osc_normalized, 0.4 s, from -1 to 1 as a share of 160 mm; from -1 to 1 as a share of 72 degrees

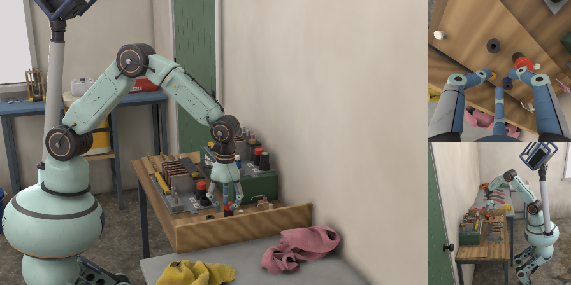R 403 -314 83, -1 1 -100, 99 14 0, 34, tips 0 -25 147, 22 12 146, -22 12 146. Base. Camera -87 -1645 782, 31 89 -33, 94 -33 -1

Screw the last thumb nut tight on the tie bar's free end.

[0.008, -0.195, -0.219, 0.003, -0.002, 0.251, 0.51, 0.000, 0.000, 0.000, 0.000, 0.000, 0.000, 0.000, 0.000, 0.000, 0.000, 0.000, 0.000]
